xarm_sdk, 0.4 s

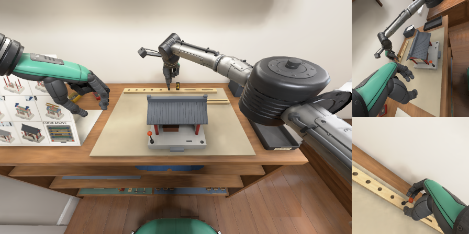R 740 38 70, -1 2 -100, 100 1 -1, 28, tips 15 25 124, 24 68 126, 6 68 125, -10 40 66, -21 39 59. L 416 211 189, 1 0 -100, -65 76 -1, 30, tips 15 -25 124, 24 -69 125, 6 -69 125, -10 -40 66, -21 -39 60. Base. Head 0 33. Camera 196 0 390, 68 0 -73, 0 -100 0
right.set_servo_cartesian([740.1, 38.5, 70.0, -179.7, -0.9, 90.5])
right.set_gripper_position(246)
right.move_thumb(15.0, 25.4, 124.3)
right.move_index(23.8, 68.5, 125.8)
right.move_middle(6.1, 68.1, 125.4)
right.move_ring(-10.1, 40.4, 66.0)
right.move_little(-21.2, 38.8, 59.2)
left.set_servo_cartesian([415.8, 211.2, 188.8, -179.7, 0.5, -139.2])
left.set_gripper_position(262)
left.move_thumb(15.0, -24.7, 124.1)
left.move_index(23.6, -69.3, 125.5)
left.move_middle(6.3, -69.3, 124.9)
left.move_ring(-9.6, -40.4, 65.7)
left.move_little(-21.0, -39.1, 59.6)
base.move(0.0, 0.0, 0.0)
head.move(0.0, 32.6)

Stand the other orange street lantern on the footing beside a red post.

right.set_servo_cartesian([740.4, 38.6, 63.6, -179.7, -0.9, 90.5])
right.set_gripper_position(213)
right.move_thumb(15.0, 27.4, 124.3)
right.move_index(23.8, 64.5, 125.8)
right.move_middle(6.1, 65.1, 125.4)
right.move_ring(-10.2, 40.5, 65.6)
right.move_little(-21.6, 38.7, 58.9)
left.set_servo_cartesian([415.5, 211.4, 188.8, -179.7, 0.5, -139.2])
left.move_thumb(15.2, -24.7, 124.1)
left.move_index(23.6, -69.6, 125.4)
left.move_little(-20.8, -39.0, 59.6)
base.move(0.0, -0.1, 0.0)
